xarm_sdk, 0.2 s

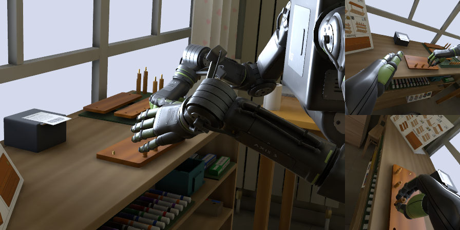R 381 -153 49, 4 6 -100, 71 70 7, 4, tips 15 38 124, 24 56 125, 6 57 125, -10 43 56, -22 41 51. L 337 202 157, -34 -75 -57, -93 37 7, 30, tips 56 -104 75, 26 -144 96, 5 -154 102, -17 -144 97, -39 -121 88. Base. Camera 372 1247 469, 0 -97 -26, -100 -1 6
right.set_servo_cartesian([380.8, -152.5, 49.3, 175.9, -1.0, 134.6])
right.set_gripper_position(34)
right.move_thumb(15.5, 37.6, 124.2)
right.move_index(24.1, 56.0, 125.3)
right.move_middle(5.8, 56.9, 124.9)
right.move_ring(-10.2, 42.9, 55.7)
right.move_little(-21.9, 41.5, 51.1)
left.set_servo_cartesian([336.8, 202.2, 157.4, 173.1, -54.8, -106.2])
left.set_gripper_position(264)
left.move_thumb(55.6, -103.8, 74.5)
left.move_index(26.5, -143.8, 96.4)
left.move_middle(4.7, -153.5, 102.2)
left.move_ring(-17.2, -144.4, 97.2)
left.move_little(-39.3, -120.6, 88.2)
base.move(0.0, 0.0, 0.0)

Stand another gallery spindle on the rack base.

right.set_servo_cartesian([380.2, -152.5, 45.4, 175.1, 1.0, 134.6])
right.set_gripper_position(0)
right.move_thumb(16.4, 47.3, 121.3)
right.move_index(22.6, 51.4, 123.9)
right.move_middle(5.7, 51.4, 122.3)
right.move_ring(-10.6, 42.4, 56.0)
right.move_little(-21.5, 41.4, 51.2)
left.set_servo_cartesian([336.1, 202.2, 157.7, 173.2, -54.7, -106.3])
left.set_gripper_position(261)
left.move_thumb(55.7, -103.8, 75.0)
left.move_index(26.4, -142.8, 96.9)
left.move_middle(4.8, -153.6, 102.1)
left.move_ring(-17.2, -144.5, 97.1)
left.move_little(-39.9, -123.0, 85.0)
base.move(0.0, 0.1, 0.0)
